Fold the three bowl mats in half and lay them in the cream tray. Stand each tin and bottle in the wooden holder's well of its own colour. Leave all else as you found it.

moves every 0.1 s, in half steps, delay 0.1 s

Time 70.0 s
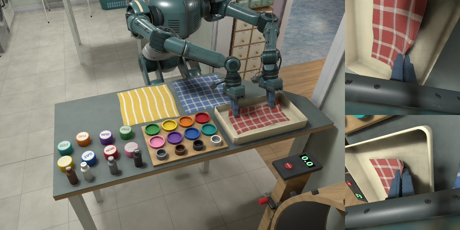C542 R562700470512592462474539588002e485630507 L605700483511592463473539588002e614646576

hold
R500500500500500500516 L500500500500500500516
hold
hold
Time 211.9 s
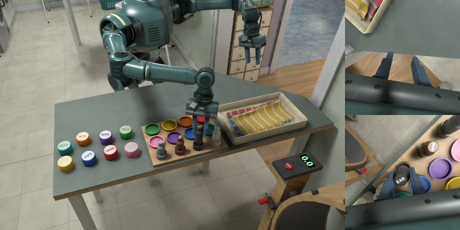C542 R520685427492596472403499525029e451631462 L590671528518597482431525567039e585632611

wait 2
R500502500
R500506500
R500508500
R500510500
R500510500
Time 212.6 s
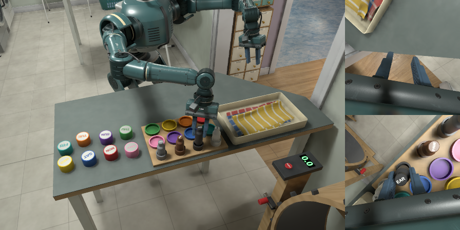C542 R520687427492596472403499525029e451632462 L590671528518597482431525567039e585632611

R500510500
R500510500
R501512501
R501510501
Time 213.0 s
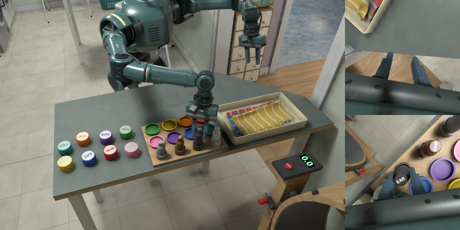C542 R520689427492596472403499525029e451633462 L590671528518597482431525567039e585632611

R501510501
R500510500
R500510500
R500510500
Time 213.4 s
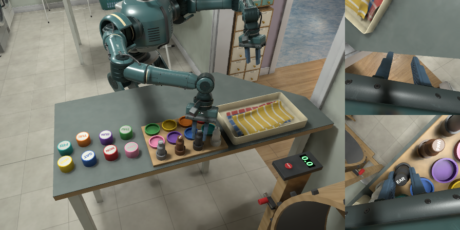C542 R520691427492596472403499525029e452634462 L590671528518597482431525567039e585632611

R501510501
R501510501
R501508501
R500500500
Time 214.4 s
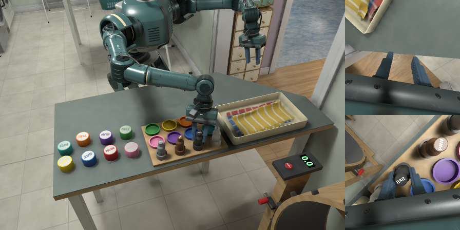C542 R520693427492596472403500525029e452634462 L590671528518597482431525567039e585632611

R501500501500500500509
hold
hold
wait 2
R500488503
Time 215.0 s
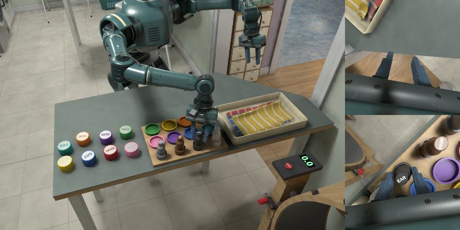C542 R520693427492596472403499525038e452634462 L590671528518597482431525567039e585632611

R502476507
R502462510
R499450513
R492436514
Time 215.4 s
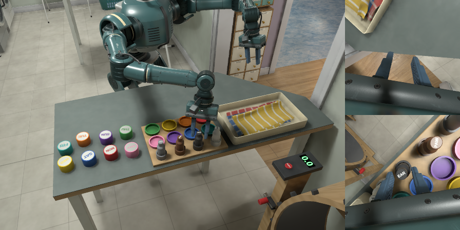C542 R520686429492596472403500525038e451631462 L590671528518597482431525567039e585632611

R481432517501502499506
R468454516504504498500
R456480514504504498509
R442494511507506498500
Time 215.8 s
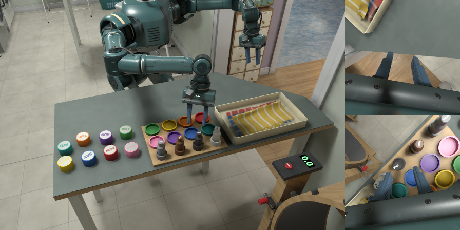C542 R515675433493596474404500527048e444627461 L590671528518597482431525567039e585632611

R428496512510508496506
R418496511511510497500
R415498508511510497506
R415500505513510495500
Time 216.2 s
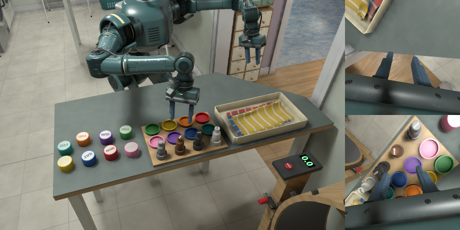C542 R498673435494598481406501533060e426628460 L590671528518597482431525567039e585632611

R419502501511508497500
R425504495511508497500
R430508489508508497500
R435516485508506497500
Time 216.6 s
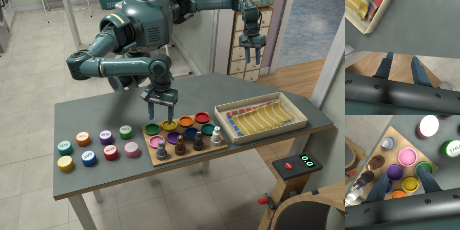C542 R481674434496599489408501539062e410631463 L590671528518597482431525567039e585632611

R436522480508506497500
R436530478508508497500
R439534475508508497500
R446534473507506498500
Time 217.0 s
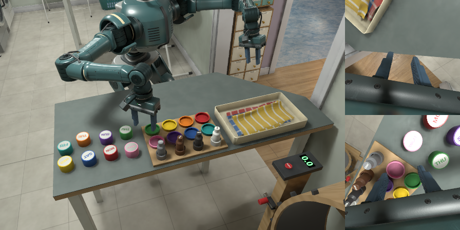C542 R466679430499600495410501544062e400635467 L590671528518597482431525567039e585632611

R454532473507504498500
R466526478504504498500
R477518484
R490508493500500500500
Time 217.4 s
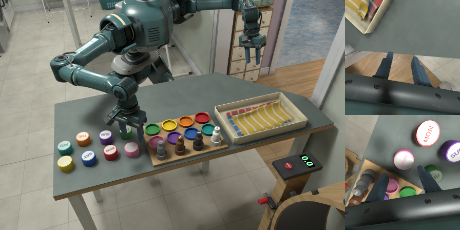C542 R457686425500600500412500547062e396636468 L590671528518597482431525567039e585632611

hold
hold
R500504500
R499508499
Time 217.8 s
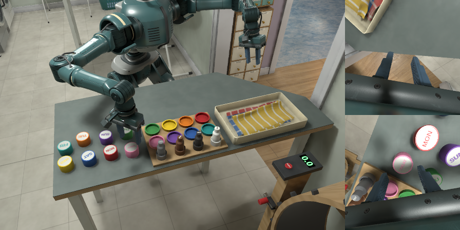C542 R457687424500600500412500547062e396637469 L590671528518597482431525567039e585632611

R497516500
R499520501
R499524501
R500528500
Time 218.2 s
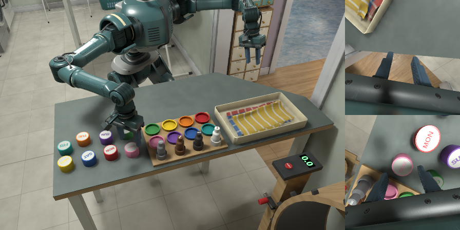C542 R456690424500600499412500547062e395637469 L590671528518597482431525567039e585632611

R500530500
R500528500
R500526500
R500522500
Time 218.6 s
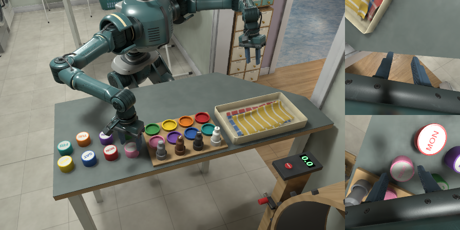C542 R456696424500600500412500547062e395638469 L590671528518597482431525567039e585632611

R500516500
R500510500
R500506500
hold
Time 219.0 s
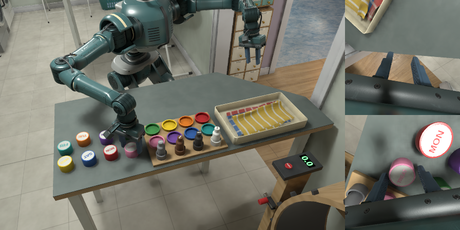C542 R456700424500600500412500547062e396639469 L590671528518597482431525567039e585632611

hold
hold
R500500500501500501496
hold
R500500500500500500496
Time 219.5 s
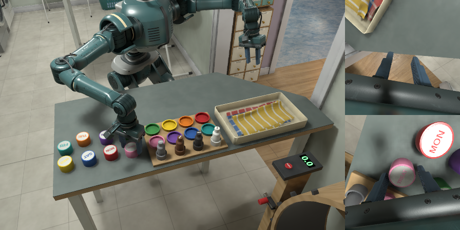C542 R456700424499600500412499547058e396639468 L590671528518597482431525567039e585632611

hold
R500500500500500500496
hold
R500500500500500500496
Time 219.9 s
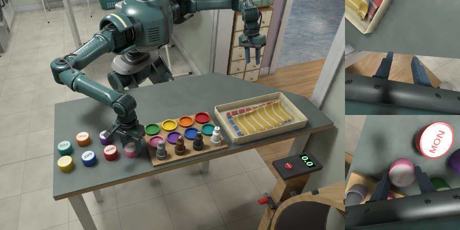C542 R456700424500600500412500547050e396639469 L590671528518597482431525567039e585632611

hold
R500500500500500500496
R500500500500500500505
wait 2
R500488500
R500476500
R500462500
R503452500
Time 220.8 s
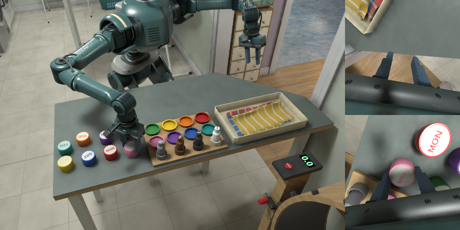C542 R456697424500600500412500547050e396638469 L590671528518597482431525567039e585632611

R511444505e506484500
R523444511
R539452517
R551464521
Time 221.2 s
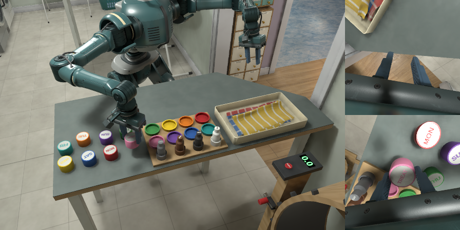C542 R459685426500600500412500547050e398635467 L590671528518597482431525567039e585632611

R560476524501500499500
R561488525
R554500524
R547508520499500499500e528494491
